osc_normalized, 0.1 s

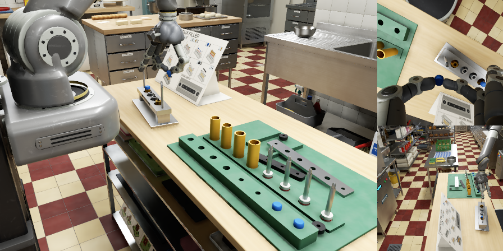R 490 352 1047, -1 -1 -100, -40 92 0, 14, tips 0 -22 158, 30 108 171, 0 15 160, -30 94 176. Base. Camera -19 -650 1375, 46 78 -44, 86 -51 0

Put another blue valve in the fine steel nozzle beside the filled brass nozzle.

[-0.001, 0.162, -0.031, -0.001, 0.001, 0.081, 1.00, 0.000, 0.000, 0.000, 0.000, 0.000, 0.000, 0.000, 0.000, 0.000, 0.000, 0.000, 0.000, 0.000, 0.000, 0.000]
